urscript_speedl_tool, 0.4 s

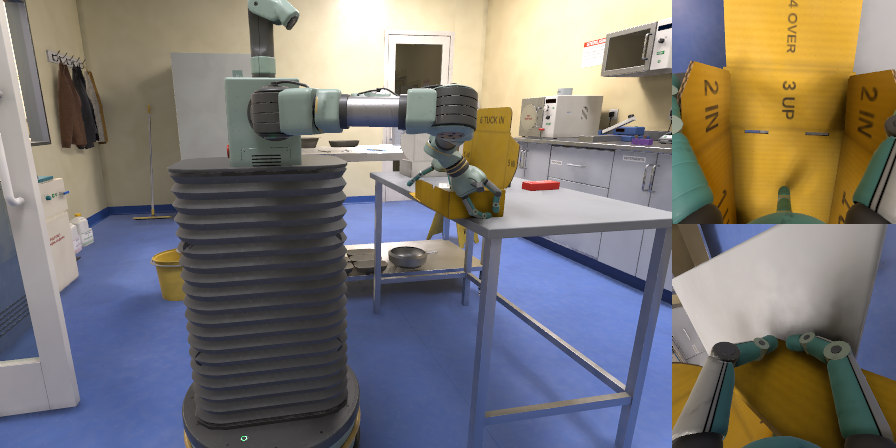R 426 253 1110, 62 78 8, -71 52 48, 15, tips 0 -17 146, 13 4 144, -14 8 145. L 352 244 1353, -4 96 28, 77 -14 62, 142, tips 0 109 127, 94 -55 129, -96 -55 128. Base. Camera 1071, 0 25 97, 100 1 0

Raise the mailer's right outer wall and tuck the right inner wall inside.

speedl(in_tool([-0.010, -0.017, -0.021, -0.19, 0.15, -0.01]), a=5) # right
rq_move(86) # right
set_thumb([0.000, -0.101, 0.004]) # right
set_index([0.087, 0.048, 0.004]) # right
set_middle([-0.092, 0.055, 0.003]) # right
speedl(in_tool([0.000, 0.000, 0.000, 0.00, 0.00, 0.00]), a=5) # left
rq_move(0) # left
set_thumb([0.000, 0.000, 0.000]) # left
set_index([0.000, 0.000, 0.000]) # left
set_middle([0.000, 0.000, 0.000]) # left
set_base([0.000, 0.000, 0.000])
